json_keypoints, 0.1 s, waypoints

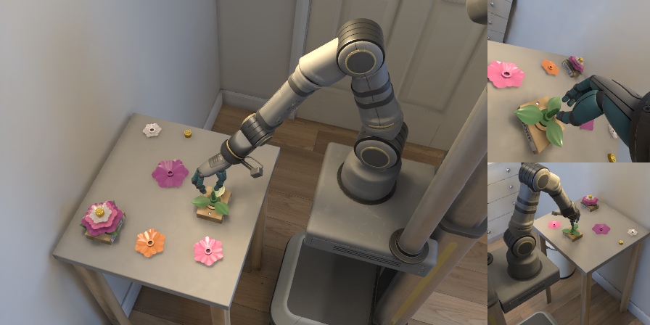R 437 127 86, 6 11 -99, 89 45 10, 20, tips 12 22 104, 18 54 106, 4 56 105. Base. Camera 164 755 1131, 17 -57 -81, -96 -29 0
{"arm": {"points": [430.0, 113.7, 205.2, 418.9, 118.0, 84.1, 454.7, 136.1, 88.2], "thumb": [12.0, 22.4, 104.5], "index": [17.8, 54.4, 105.7], "middle": [3.7, 56.1, 104.8]}, "base": [0.0, 0.0, 0.000]}

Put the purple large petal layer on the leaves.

{"arm": {"points": [459.4, 101.9, 216.5, 440.9, 102.9, 94.8, 491.3, 125.5, 99.9], "thumb": [12.1, 12.8, 104.5], "index": [17.8, 65.9, 105.7], "middle": [3.7, 65.7, 105.3]}, "base": [0.4, -0.7, 0.000]}
